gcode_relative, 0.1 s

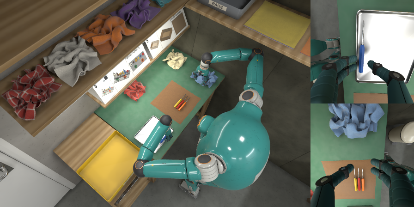R 392 -356 143, 1 1 -100, -100 -1 -1, 39, tips 0 -29 145, 12 28 147, -12 28 147. L 350 123 53, 0 0 -100, 100 0 0, 24, tips 0 21 146, 12 -20 147, -12 -20 147. Base. Camera 65 607 1422, 31 -41 -86, -78 -62 1

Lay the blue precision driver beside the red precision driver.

T1 G91 G1 X0.0 Y0.0 Z0.0 A0.0 B0.0 C0.0 S39.8
T2 G91 G1 X-0.4 Y0.3 Z-1.7 A0.0 B0.0 C0.0 S23.7
